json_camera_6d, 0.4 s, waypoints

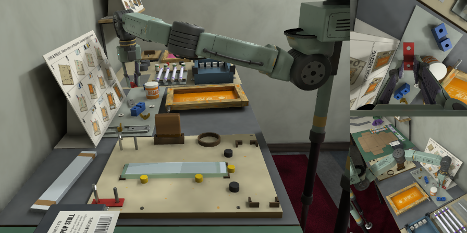R -173 -141 1223, 7 90 42, 92 -22 32, 23. Base. Camera 454, -7 -90 -42
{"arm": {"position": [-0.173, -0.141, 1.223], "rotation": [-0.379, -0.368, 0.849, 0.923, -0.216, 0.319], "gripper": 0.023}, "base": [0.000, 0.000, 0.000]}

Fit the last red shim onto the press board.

{"arm": {"position": [-0.150, -0.099, 1.070], "rotation": [-0.745, -0.228, 0.627, 0.663, -0.359, 0.657], "gripper": 0.014}, "base": [0.000, 0.000, 0.000]}
